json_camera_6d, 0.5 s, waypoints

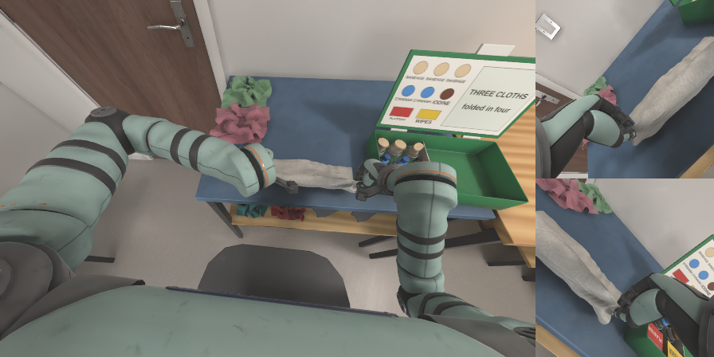R 254 10 494, 1 47 88, 11 -88 46, 0, tips 13 35 103, 17 47 105, 3 47 104. L -4 -16 497, 1 47 88, -12 88 -46, 0, tips 14 -36 104, 18 -47 105, 5 -42 103. Base. Head 6 54. Camera 1342, -1 -47 -88
{"right": {"position": [0.254, 0.010, 0.494], "rotation": [-0.994, -0.096, 0.058, 0.112, -0.880, 0.462], "gripper": 0.000, "thumb": [0.013, 0.035, 0.103], "index": [0.017, 0.047, 0.105], "middle": [0.003, 0.047, 0.104]}, "left": {"position": [-0.004, -0.016, 0.497], "rotation": [0.993, 0.097, -0.065, -0.116, 0.879, -0.463], "gripper": 0.000, "thumb": [0.014, -0.036, 0.104], "index": [0.018, -0.047, 0.105], "middle": [0.005, -0.042, 0.103]}, "base": [0.000, 0.000, 0.000], "head": [0.101, 0.949]}

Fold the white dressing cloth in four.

{"right": {"position": [0.255, 0.010, 0.495], "rotation": [-0.993, -0.095, 0.064, 0.114, -0.880, 0.462], "gripper": 0.000, "thumb": [0.017, 0.064, 0.087], "index": [0.017, 0.026, 0.095], "middle": [0.004, 0.037, 0.099]}, "left": {"position": [-0.003, -0.017, 0.497], "rotation": [0.993, 0.099, -0.063, -0.117, 0.877, -0.465], "gripper": 0.000, "thumb": [0.017, -0.064, 0.087], "index": [0.016, -0.027, 0.094], "middle": [0.004, -0.036, 0.100]}, "base": [0.000, 0.000, 0.000], "head": [0.101, 0.949]}
